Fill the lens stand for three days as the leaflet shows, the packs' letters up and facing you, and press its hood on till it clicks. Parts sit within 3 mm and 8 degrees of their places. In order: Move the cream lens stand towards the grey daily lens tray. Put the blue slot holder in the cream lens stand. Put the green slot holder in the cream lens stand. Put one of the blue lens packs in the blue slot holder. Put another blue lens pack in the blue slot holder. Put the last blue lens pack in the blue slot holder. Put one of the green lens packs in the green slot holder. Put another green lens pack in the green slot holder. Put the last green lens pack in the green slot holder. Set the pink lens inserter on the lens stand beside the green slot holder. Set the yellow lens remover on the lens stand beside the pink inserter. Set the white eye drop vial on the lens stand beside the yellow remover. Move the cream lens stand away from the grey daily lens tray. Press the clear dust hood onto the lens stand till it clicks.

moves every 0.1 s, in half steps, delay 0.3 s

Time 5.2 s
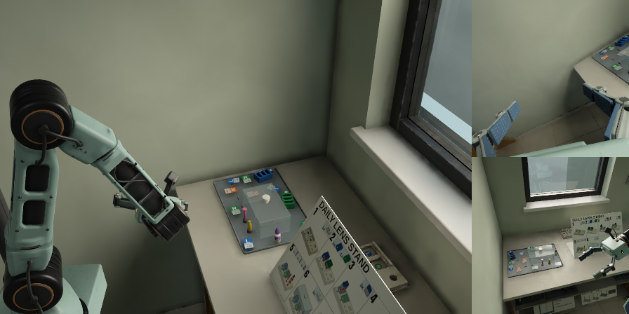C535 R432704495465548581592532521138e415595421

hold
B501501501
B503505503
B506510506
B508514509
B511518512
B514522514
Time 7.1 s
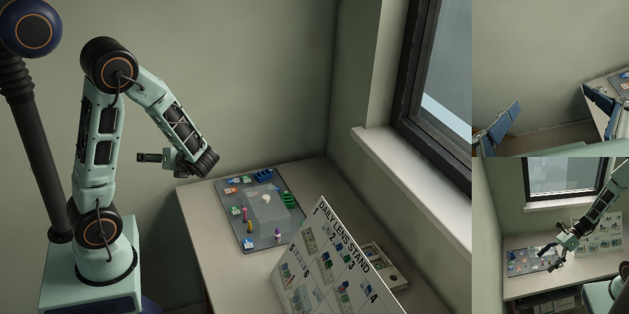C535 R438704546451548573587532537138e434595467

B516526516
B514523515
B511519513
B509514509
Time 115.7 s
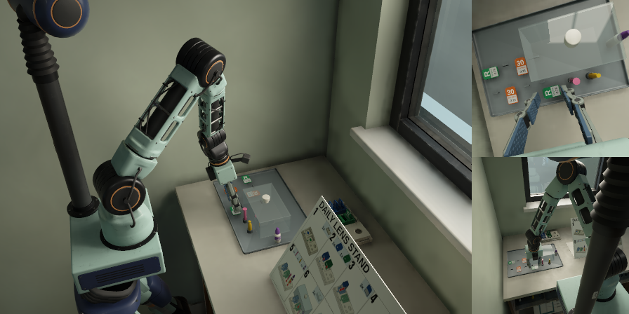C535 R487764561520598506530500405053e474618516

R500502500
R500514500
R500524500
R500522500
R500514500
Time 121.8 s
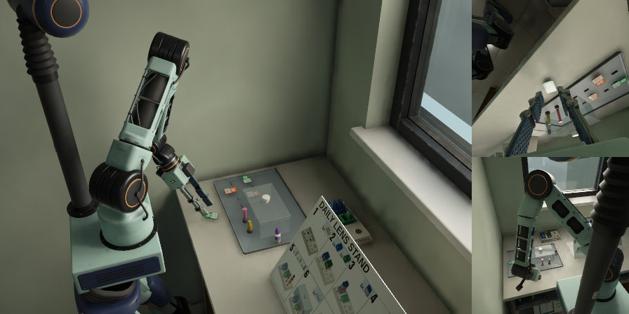C535 R463764558552585489525497597037e451622543

hold
hold
R499508502
R499516502499500502500
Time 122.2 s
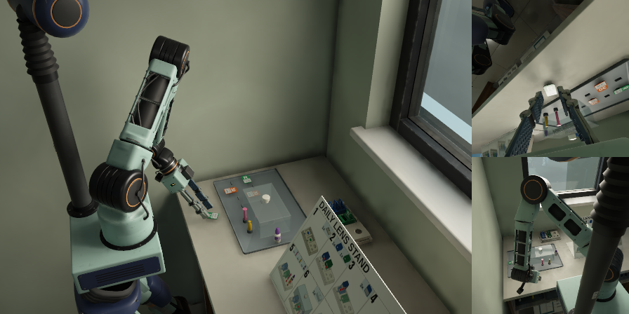C535 R463766558554583489521499598037e450626547

R499516502
R500512500
R500506500
hold
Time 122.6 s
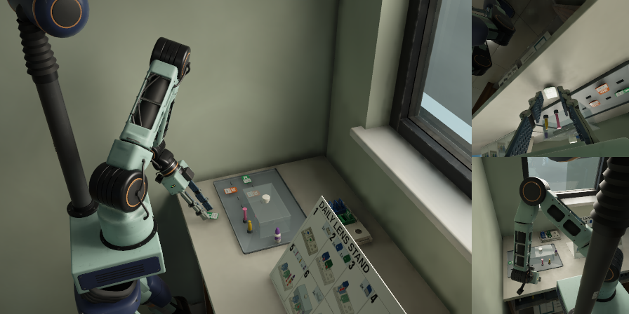C535 R463769558553584489521500598037e451628548

hold
R500500500500500500483
hold
hold
hold
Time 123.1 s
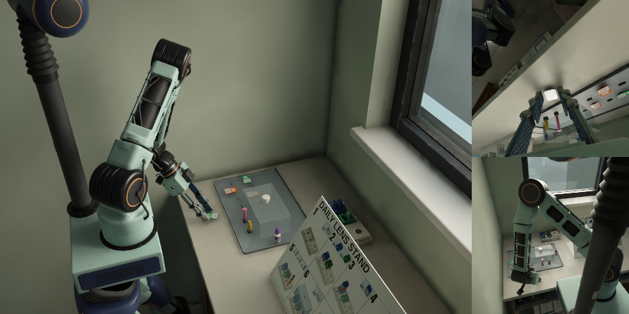C535 R463770558553584489521500598037e451629549

hold
hold
hold
hold
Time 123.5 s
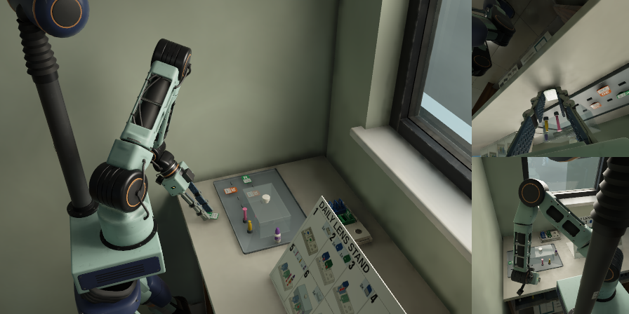C535 R463770558553584489521500598028e451629549

R500488500
R500474500
R503462500503502500500
R510454498504506498500
R528440494512516494500
R546432491522526492500
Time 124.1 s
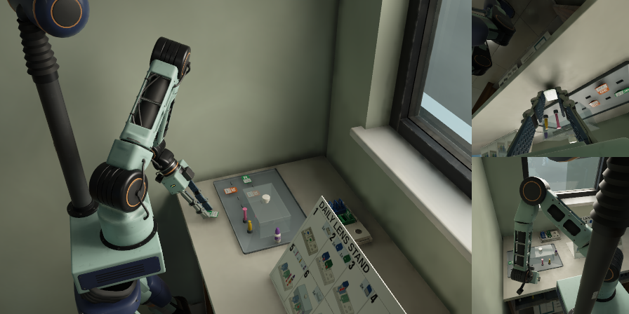C535 R463767558553584489521500598028e450627547

R564434487530534488500
R578444486537542486500
R582456484541544487500
R582464484541544487500
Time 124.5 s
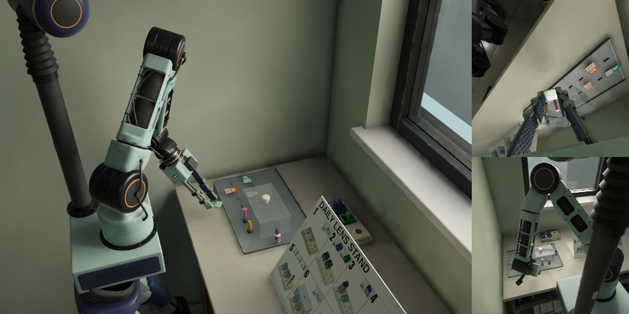C535 R468754557555583491532489594028e449615536

R582472484543544488500
R581478486543542488500
R582482484544540490500
R582484484546540491500
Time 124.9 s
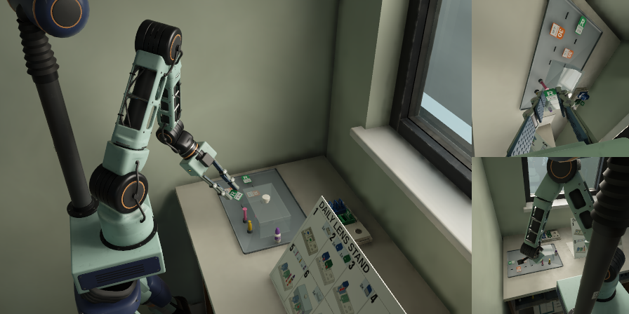C535 R486744554560580497557459571028e449607523

R579488484545538492500
R578490486545538492500
R578492486546536494500
R578494486548536495500e548512466
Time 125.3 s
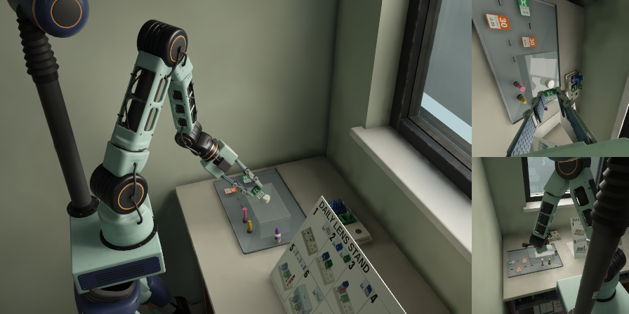C535 R505739550566575503571437532028e453605517

R579498484549536496500e554516462
R581500483549536496500
R581502486550536499500
R584502485554536500500
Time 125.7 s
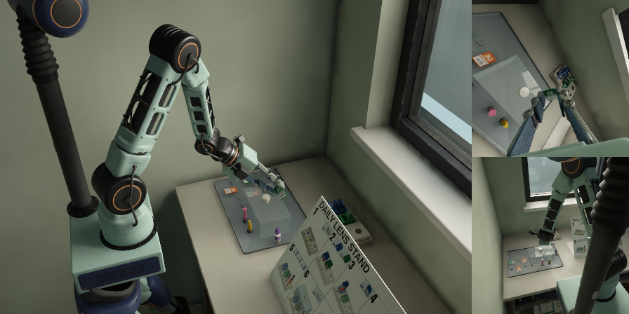C535 R522738547570570510571431488028e461607511

R582506484554534500500
R583510483554534500500
R585514484556532501500
R582516484554530503500
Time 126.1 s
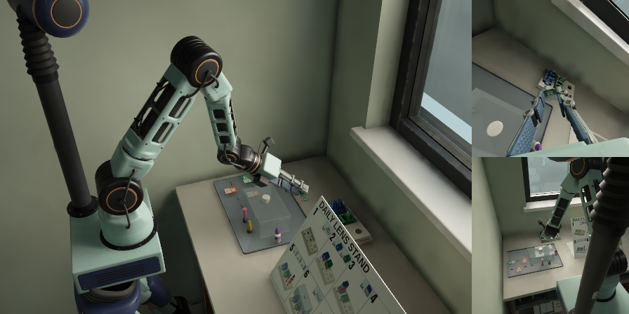C535 R541738544574565516561444444028e474612502

R574520485549526503500
R563524489543522504500
R546530494533516504500
R529534495522510502500
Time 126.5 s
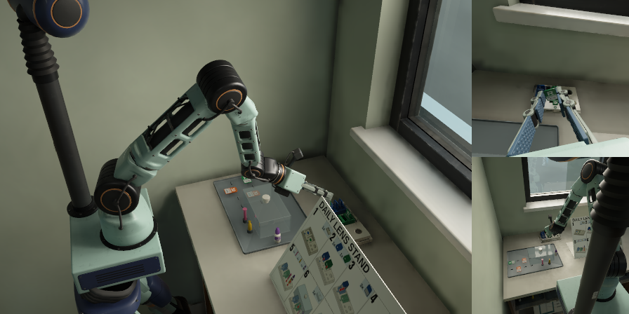C535 R559741540578558522543475413028e487622488

R514536499510506500500
R503534500503502500500
R499528502
R499522502
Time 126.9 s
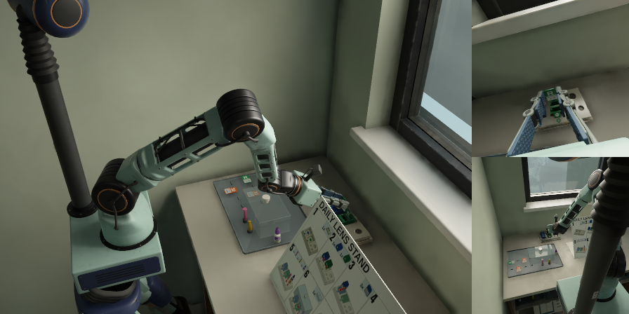C535 R570747538580554526532499405028e496634478

hold
R500504500
hold
hold
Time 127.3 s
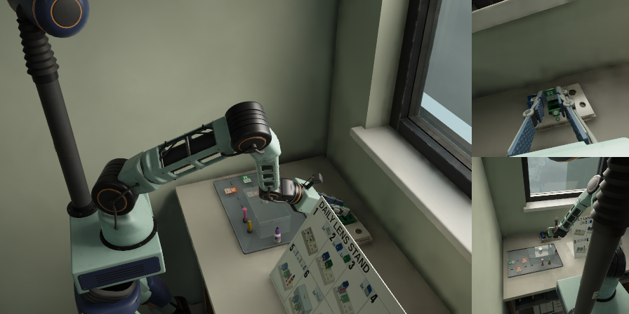C535 R571753538580554526531500405028e500640478

R500502500
R500506500
R500508500
R500510500
R500508500
